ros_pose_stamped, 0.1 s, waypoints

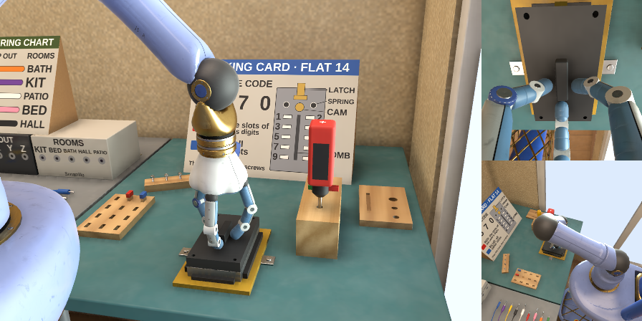R 372 -203 818, 5 2 -100, -52 -86 -4, 28, tips 0 -22 147, 19 11 146, -20 11 146. Base. Camera -249 -402 1197, 90 23 -36, 24 -97 -4
pose: {position: {x: 0.3716, y: -0.2029, z: 0.8181}, orientation: {x: -0.963, y: 0.269, z: -0.021, w: 0.017}}
gripper: {position: 0.0282}
thumb: {thumb_x: 0.0000, thumb_y: -0.0217, thumb_z: 0.1467}
index: {index_x: 0.0189, index_y: 0.0112, index_z: 0.1463}
middle: {middle_x: -0.0197, middle_y: 0.0113, middle_z: 0.1459}
base: {forward: 0.0000, left: 0.0000, turn_left: 0.000}

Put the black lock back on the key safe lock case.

pose: {position: {x: 0.3717, y: -0.2029, z: 0.8209}, orientation: {x: -0.964, y: 0.266, z: -0.020, w: 0.013}}
gripper: {position: 0.0243}
thumb: {thumb_x: 0.0000, thumb_y: -0.0167, thumb_z: 0.1467}
index: {index_x: 0.0149, index_y: 0.0092, index_z: 0.1463}
middle: {middle_x: -0.0177, middle_y: 0.0103, middle_z: 0.1469}
base: {forward: -0.0001, left: 0.0004, turn_left: 0.000}
